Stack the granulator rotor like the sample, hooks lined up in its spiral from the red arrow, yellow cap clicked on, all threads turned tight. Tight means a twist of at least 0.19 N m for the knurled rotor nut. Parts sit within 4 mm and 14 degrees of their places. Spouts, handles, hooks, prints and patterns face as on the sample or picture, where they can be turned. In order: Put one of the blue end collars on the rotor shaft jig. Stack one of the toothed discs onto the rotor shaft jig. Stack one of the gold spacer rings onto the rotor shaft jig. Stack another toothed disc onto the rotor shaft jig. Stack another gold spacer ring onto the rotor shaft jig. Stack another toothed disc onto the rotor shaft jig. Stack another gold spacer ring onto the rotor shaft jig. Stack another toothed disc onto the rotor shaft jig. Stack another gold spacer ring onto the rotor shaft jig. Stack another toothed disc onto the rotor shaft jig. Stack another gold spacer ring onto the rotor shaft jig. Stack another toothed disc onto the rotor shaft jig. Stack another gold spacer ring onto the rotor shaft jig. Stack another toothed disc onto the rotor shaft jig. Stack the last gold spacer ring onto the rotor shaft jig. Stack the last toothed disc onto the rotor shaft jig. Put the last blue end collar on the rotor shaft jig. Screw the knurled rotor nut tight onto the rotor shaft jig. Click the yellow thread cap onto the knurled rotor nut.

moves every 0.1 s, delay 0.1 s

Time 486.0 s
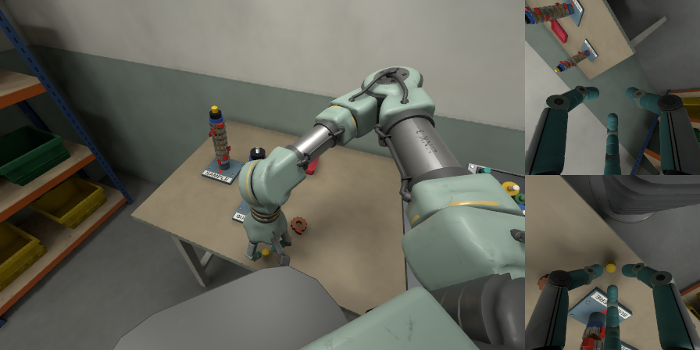C545 R502623314500600500401500514032t500476646i521512647m479512647e560542347 L380557309534572561465570437046t500531647i527485647m473485647e358543208 E478545

hold
hold
R501499499
hold
hold
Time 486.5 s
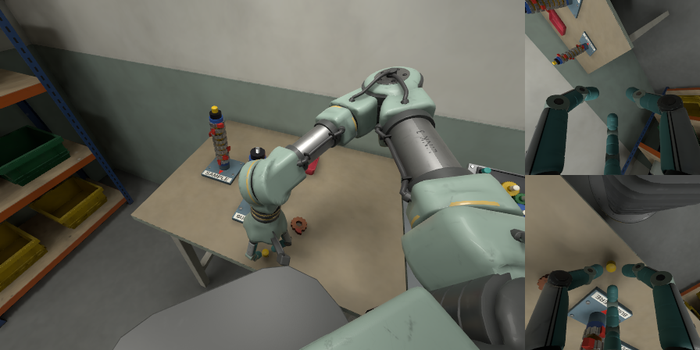C545 R501623314500600500401500514032t500476646i521512647m479512647e560542347 L377557309533570563467571438046t500531647i527485647m473485647e358543207 E478545

hold
R502499500 L502498500
R503499500 L503498500
hold
L503498500
hold
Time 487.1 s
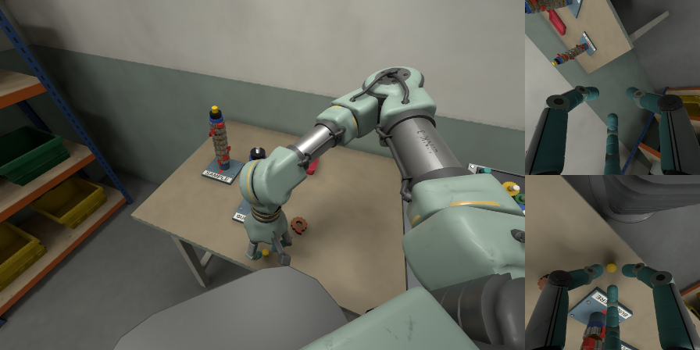C545 R502623314500600500401500514032t500476646i521512647m479512647e560542346 L378557309533570563467571438046t500531647i527485647m473485647e358543207 E478545

R501499500
hold
R501501500
R502505499
R502510498
R502515498
R502516499
